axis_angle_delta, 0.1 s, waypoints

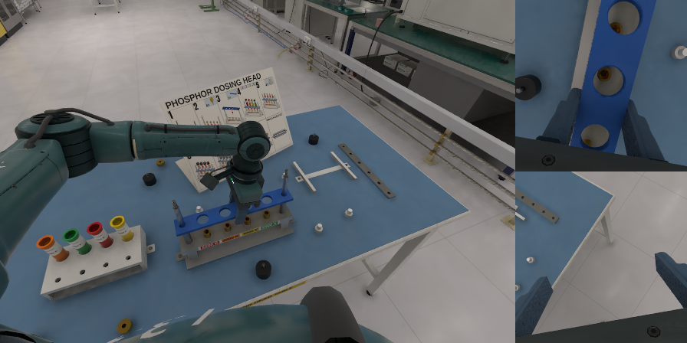R 433 -399 365, 49 -9 -87, -17 -99 0, 110. L 441 156 123, -12 17 -98, 82 57 0, 42. Base. Head 14 45. Camera 109 20 610, 69 17 -70, 24 -97 0

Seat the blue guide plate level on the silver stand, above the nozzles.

right position: 0.0 0.0 0.0
left rotation: -0.45 0.25 -0.86 0.2; gripper: 5.7
base: 0.0 0.0 0.0
head: -0.8 0.0
